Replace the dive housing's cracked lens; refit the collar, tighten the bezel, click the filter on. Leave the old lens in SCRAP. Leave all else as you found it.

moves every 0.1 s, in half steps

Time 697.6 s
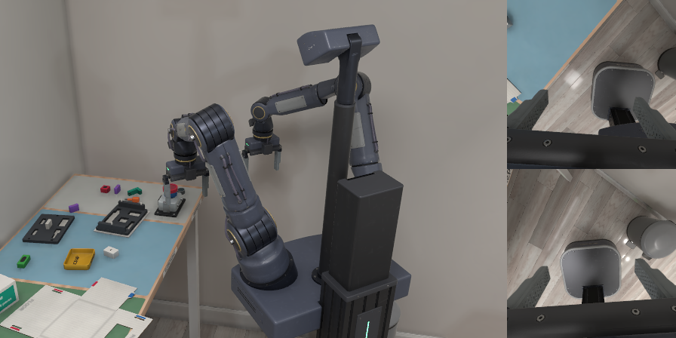C528 R509732687500600500588500547110e575642658 L451727629500600500588500547110e475638561

R502498499 L502498499
B505502505
B517506519
B531511536
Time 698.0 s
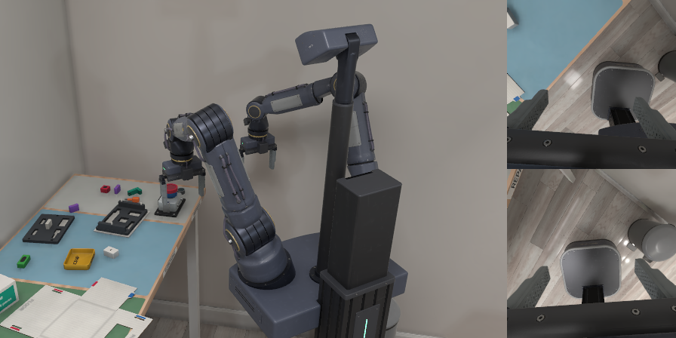C528 R502732688500600500586500551110e570643660 L446727628500600500586500551110e474638562

B541516549
B547519555
B544517551
B535513541
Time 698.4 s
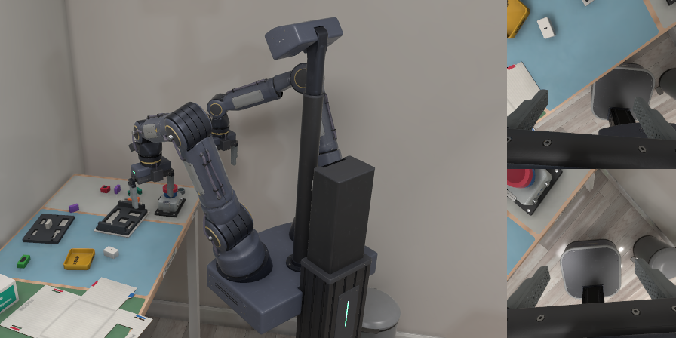C528 R469732692501600500577500563110e543643675 L423728625501600500577500563110e462638562

B519507523
hold
hold
hold
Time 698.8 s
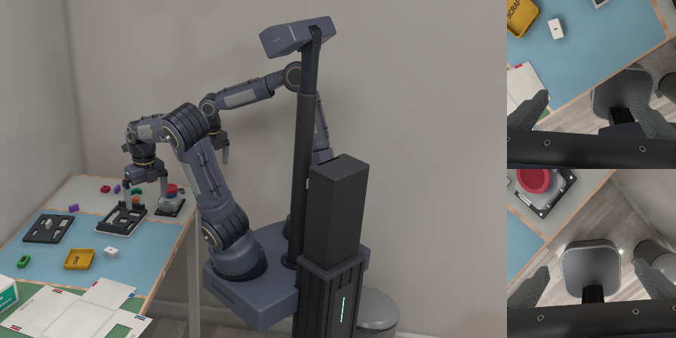C528 R465732691500600500576500565110e536642678 L421727623500600500576500565110e460638562

hold
hold
R502500499
hold
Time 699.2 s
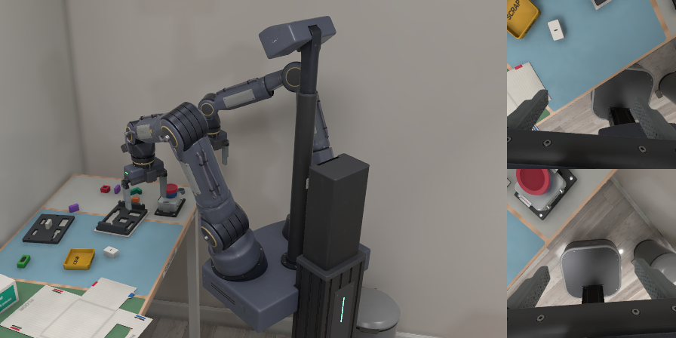C528 R465732692500600500576500565110e535643678 L421727623500600500576500565110e459638562

hold
hold
R485508504500506500460 L494498481500490500500
R463516509500514500500 L486498458500476500500
R439526515500520500500 L474500430500460500500
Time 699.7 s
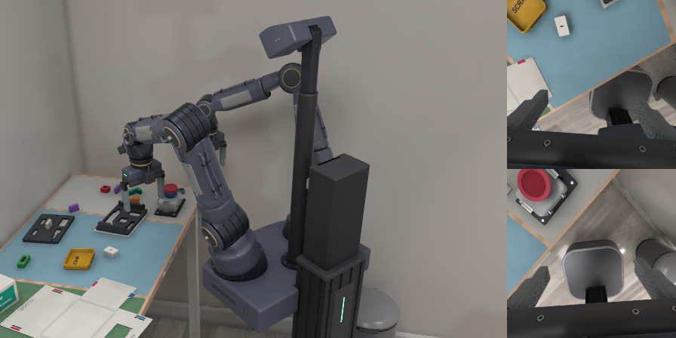C528 R461734693500600500579500561110e531644678 L419727619500600500570500571110e461638560

R424534520501526502500 L468500409500448500500
R415538521501528502500 L463498398500442500500
R414538524501530502500 L461498395500440500500
R416538523501530502500 L462498397500442500500
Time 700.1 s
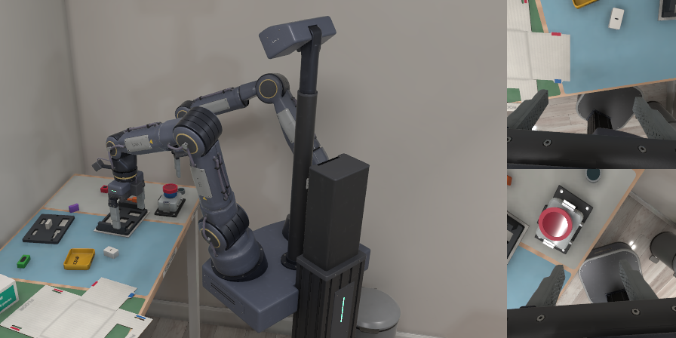C528 R443742698500600500590500544070e513654680 L411727598501600500534499594110e469638555

R422536521501528502500 L466498406498446501500
R438528518501522502500 L474498429498458501500
R458520514501514502500 L484498452499472503500
R480510509500508500500 L493498475498486501500
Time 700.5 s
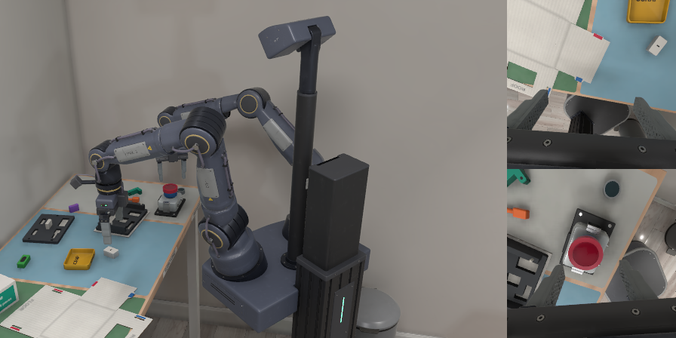C528 R428749701500600500596500528070e500666680 L405727582500600501502499600110e472638554

hold
R502498499
hold
hold
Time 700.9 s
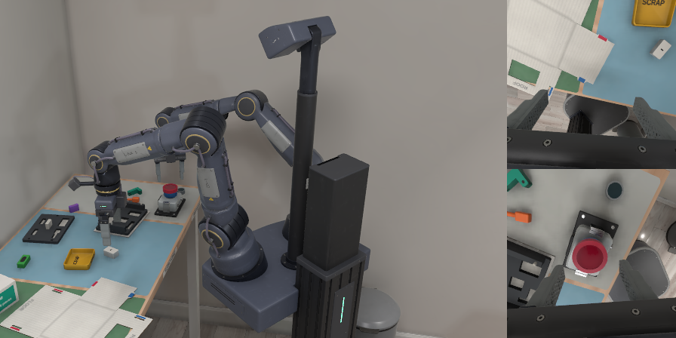C528 R428749701500600500596500527070e499667680 L405727581500600500501500600110e472638554

hold
R504496500 L504498500
L504496500
L504496500
hold
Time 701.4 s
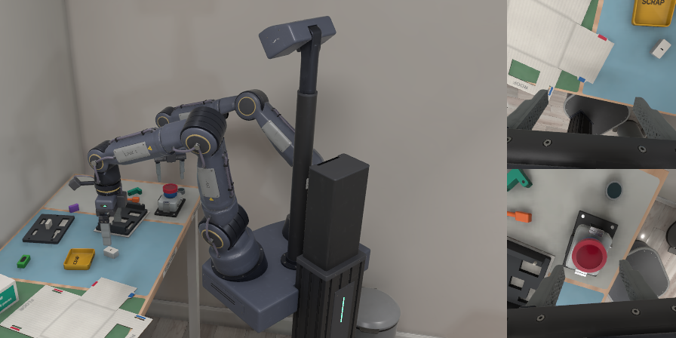C528 R428749701500600500596500527070e500667680 L405727581500600500501500600110e472638554

hold
R503518501
R501536502
R499540503
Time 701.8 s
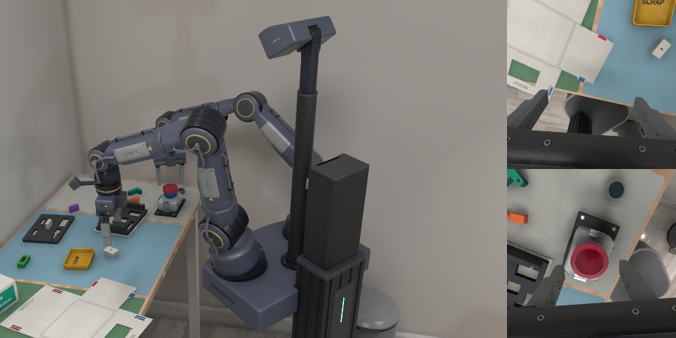C528 R427754702500600500596500527070e499669680 L405727581500600500501500600110e472638554

R498532501
R500526500
R503516501
R503508501
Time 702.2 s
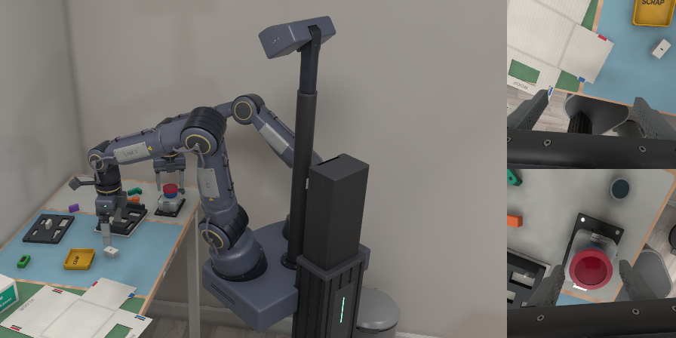C528 R427759702500600500596500527070e497671681 L405727581500600500501500600110e472638554

hold
hold
R504498498501500502471
hold
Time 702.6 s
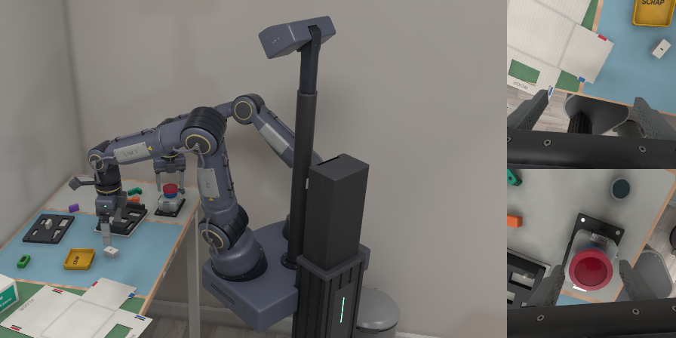C528 R427759702500600500596500527070e497671681 L405727581500600500501500600110e472638554

hold
hold
hold
hold
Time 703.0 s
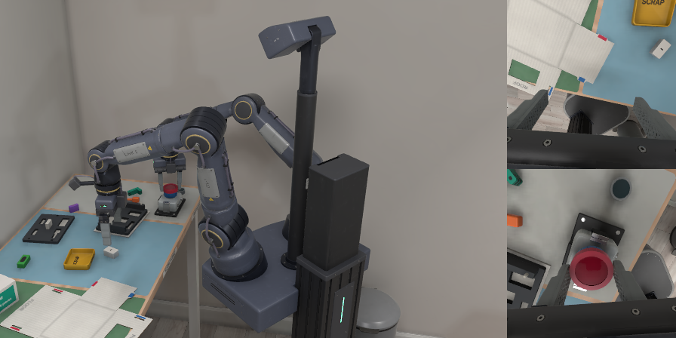C528 R427759702500600500596500527053e497671681 L405727581500600500501500600110e472638554

hold
hold
R502490499
R502478499
R503468501
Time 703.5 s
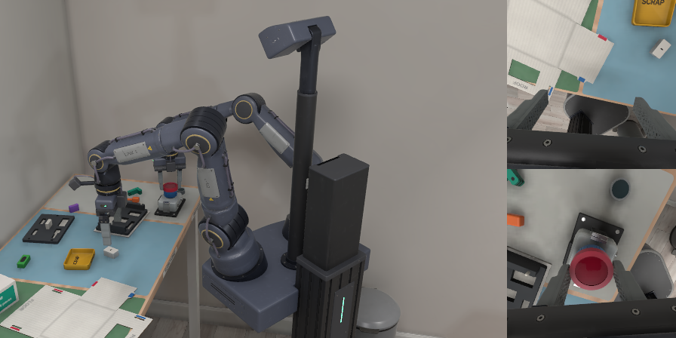C528 R427757702500600500596500527053e498670681 L405727581500600500501500600110e472638554

R502456495
R501452467500504500500
R499456437500508500500
R497472412500512500500
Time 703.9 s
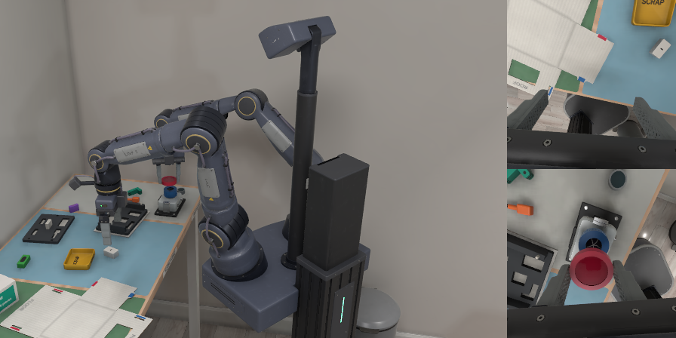C528 R427748695500600500597500524053e500665676 L405727581500600500501500600110e472638554

R495490398499514498500
R495498393499516498500
R497500390498516501500
R498498388499516503500
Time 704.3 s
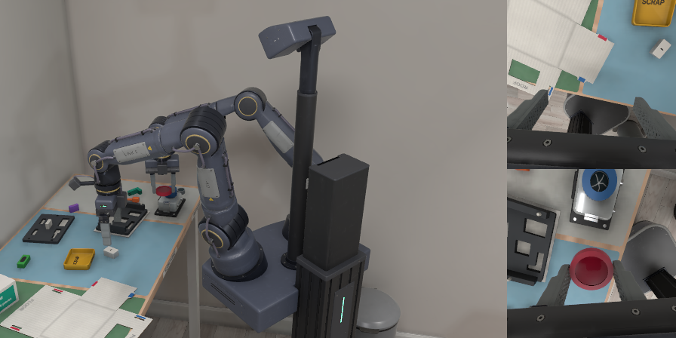C528 R425747672500600500599500513053e499661665 L405727581500600500501500600110e472638554

R497498390500514500500
R495506391500516500500
R495518398500518500500
R498544420498518501500
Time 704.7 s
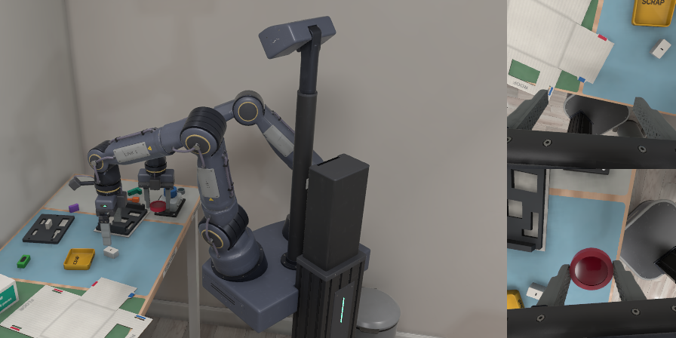C528 R424749648500600501600500500053e497660652 L405727581500600500501500600110e472638554

R499572448498516501500
R501590476500516500500
R503594492500514500500
R504578498499512503500
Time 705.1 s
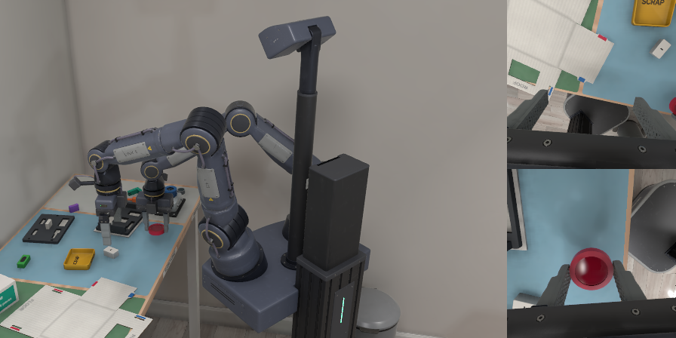C528 R424767641501600500599499488053e490667647 L405727581500600500501500600110e472638554

R503560501501508502500
R501536502501504502500
R502522499500502500517
hold
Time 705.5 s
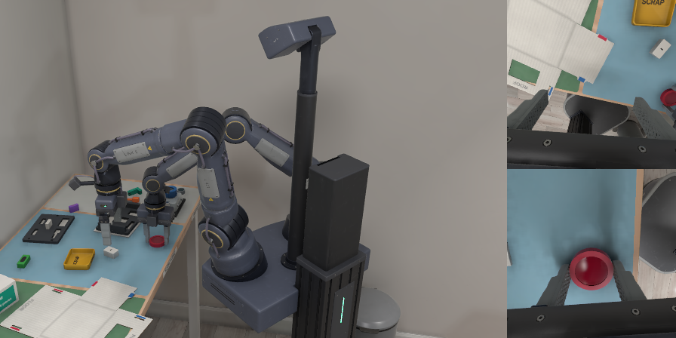C528 R424777641500600500599500484053e487672646 L405727581500600500501500600110e472638554

hold
R503498501
hold
hold
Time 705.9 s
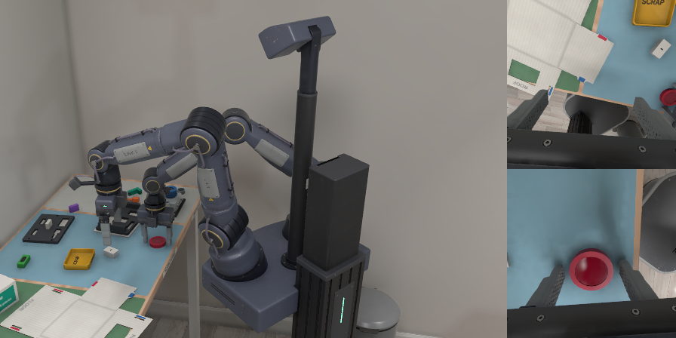C528 R424777641500600500599500484070e487672646 L405727581500600500501500600110e472638554

hold
hold
R502478499500502500500
R502452499500508500500
R502426499501526502500
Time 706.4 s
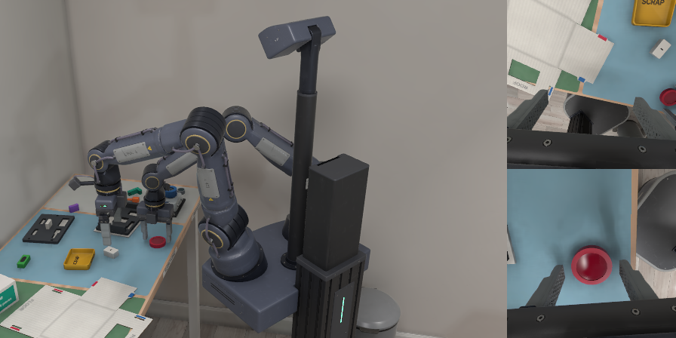C528 R424772641500600500598500481070e489669646 L405727581500600500501500600110e472638554

R503408501500542500500e531460496
R504400509500552500500
R505408526500558500493
R506434554500560500500
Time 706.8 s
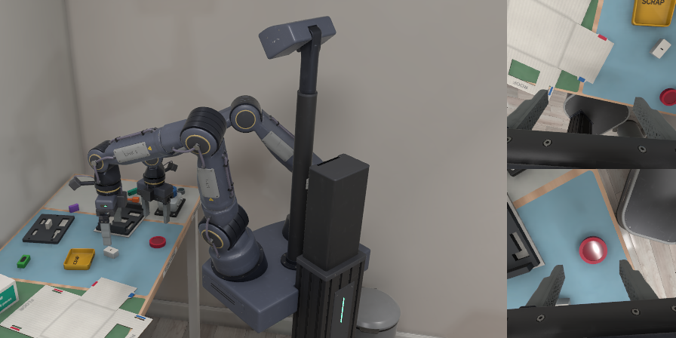C528 R424752644500600500585500447070e496661645 L405727581500600500501500600110e472638554

R507460582500560500500
R509484596500556500500
R509494603500552500500
R509500603500550500500
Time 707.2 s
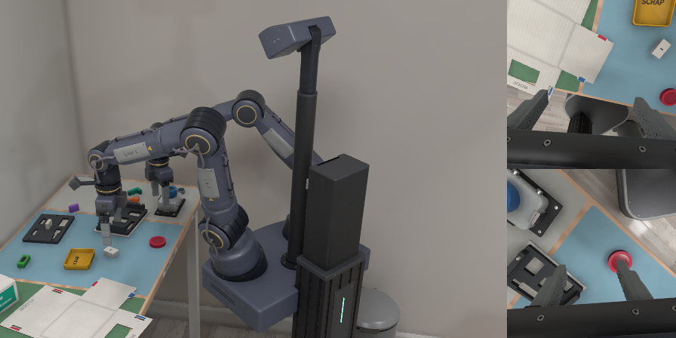C528 R425747664500600500555500416063e497659652 L405727581500600500501500600110e472638554

R508500601500550500500
R509498603500550500500
R510500600500550500500
R508504601503552501500
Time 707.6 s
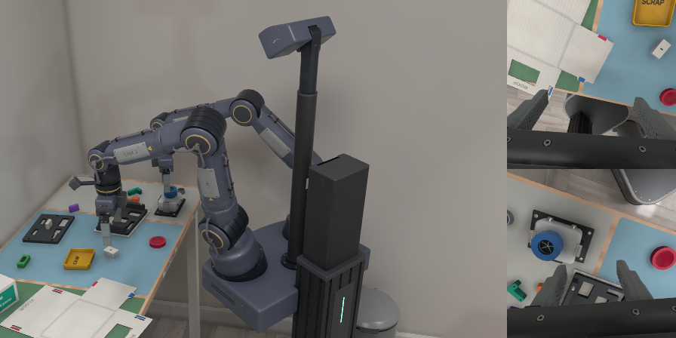C528 R426747686500600499519499402063e496663660 L405727581500600500501500600110e472638554

R508514595503554501500
R508538569500552500500
R506558539500548500500
R503556516500536500500
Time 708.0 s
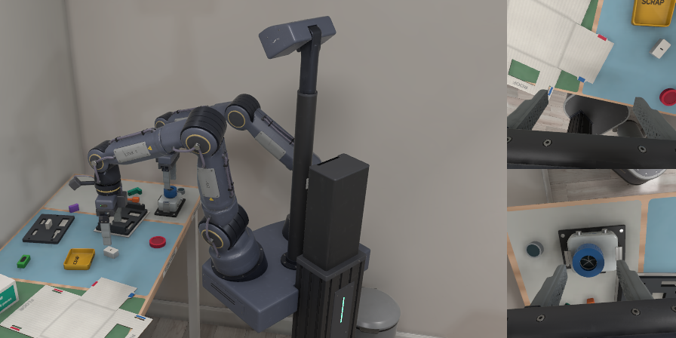C528 R427755701500600500480500402063e492669666 L405727581500600500501500600110e472638554

R502544504501524502500
R502530499501512502500
R504522498500504500472
hold
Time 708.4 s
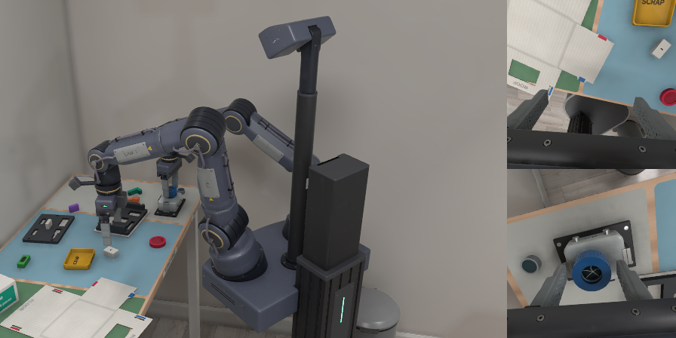C528 R427763702500600500469500405063e490673667 L405727581500600500501500600110e472638554

R502502499
hold
hold
R503498501
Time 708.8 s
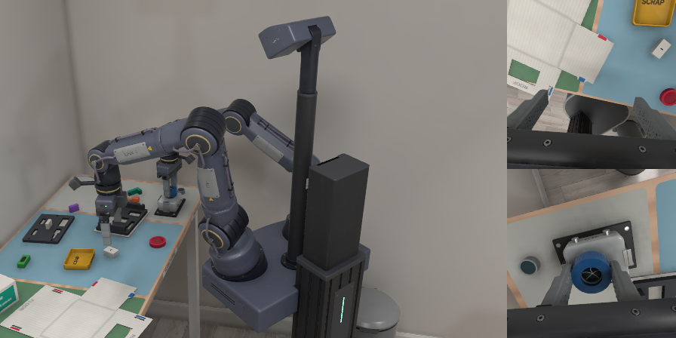C528 R427763702500600500469500405046e490673667 L405727581500600500501500600110e472638554

hold
hold
R503498501501472502500
R503498501501442502500
R503498501500420500500
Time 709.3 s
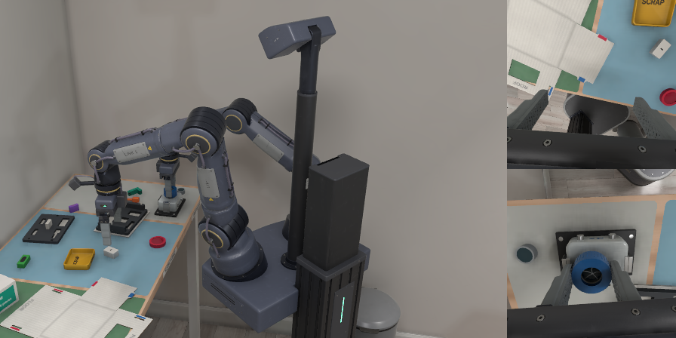C528 R427763702500600500497500400046e490672668 L405727581500600500501500600110e472638554

R503498501500402500500
R502498499501396502500
R502498499501394502500
R504498498501392502500
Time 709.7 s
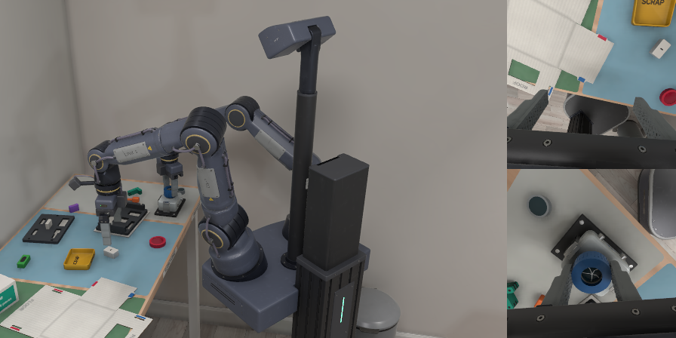C528 R427763702500600500569500428046e493672673 L405727581500600500501500600110e472638554

R504498498500394500500
R504498498500396500500
R504498498500396500500
R504498498500392500500
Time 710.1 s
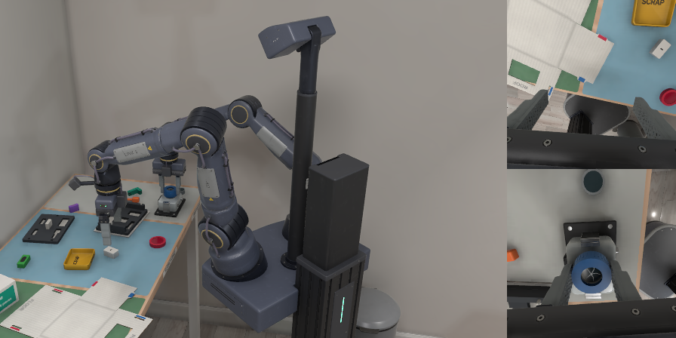C528 R427763702500600500600500498046e495672678 L405727581500600500501500600110e472638554

R506498498498392501500
R506498498498394501500
R506498498500394500500
R506498498500396500500
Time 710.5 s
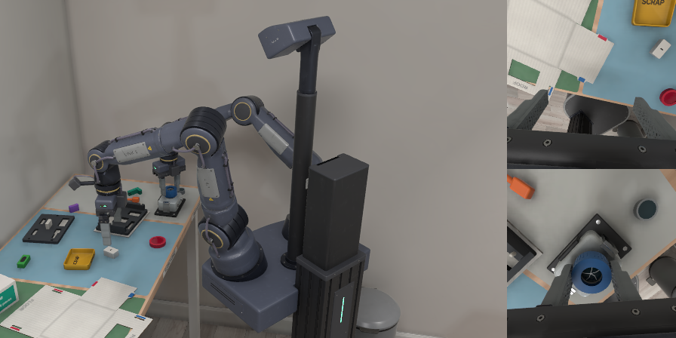C528 R427763702500600501570500571046e497673683 L405727581500600500501500600110e472638554

R507498497498394501500
R507498497499394498500
R508498499499392498500
R508498499499392498500
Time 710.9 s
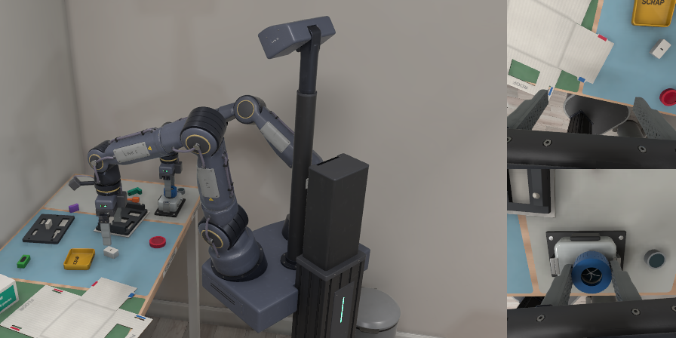C528 R427763702499600500498500600046e499675688 L405727581500600500501500600110e472638554

R508498499499394498500
R508498499499394498500e509516527
R509498501499392498500
R507498501500394500500
